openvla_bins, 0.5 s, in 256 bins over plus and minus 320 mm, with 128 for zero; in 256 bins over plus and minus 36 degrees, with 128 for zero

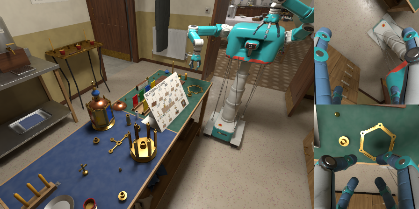R 331 -323 1436, 0 80 60, 95 -18 25, 44, tips 0 -29 123, 29 0 123, 0 29 123, -29 0 123. L 747 -482 1112, 1 80 60, -86 -31 42, 126, tips 0 73 123, 73 0 123, 0 -73 123, -73 0 123. Base. Camera 1645, -1 -80 -60

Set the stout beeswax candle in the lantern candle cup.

128 128 128 128 128 128 88 128 128 128 128 128 128 128 128 128 128 128 128 128 128 128 128 128 128 255 128 128 128 128 128 128 128 128 128 128 128 128 120 128 128
